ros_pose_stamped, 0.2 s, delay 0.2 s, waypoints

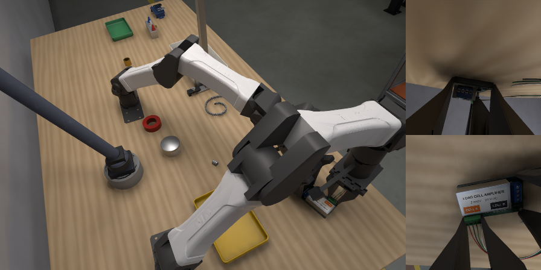R 473 -287 882, 2 -2 -100, -34 94 -2, 19. L 433 -227 864, 27 -68 -68, 93 36 1, 49. Camera 128 -466 1497, 15 62 -77, 94 -33 -8
right_pose: {position: {x: 0.4725, y: -0.2870, z: 0.8817}, orientation: {x: -0.173, y: 0.985, z: -0.009, w: 0.007}}
right_gripper: {position: 0.0192}
left_pose: {position: {x: 0.4329, y: -0.2273, z: 0.8635}, orientation: {x: 0.523, y: 0.754, z: -0.221, w: 0.331}}
left_gripper: {position: 0.0489}

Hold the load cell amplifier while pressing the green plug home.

right_pose: {position: {x: 0.4726, y: -0.2870, z: 0.8817}, orientation: {x: -0.181, y: 0.983, z: -0.009, w: 0.009}}
right_gripper: {position: 0.0097}
left_pose: {position: {x: 0.4340, y: -0.2275, z: 0.8644}, orientation: {x: 0.523, y: 0.754, z: -0.221, w: 0.331}}
left_gripper: {position: 0.0392}
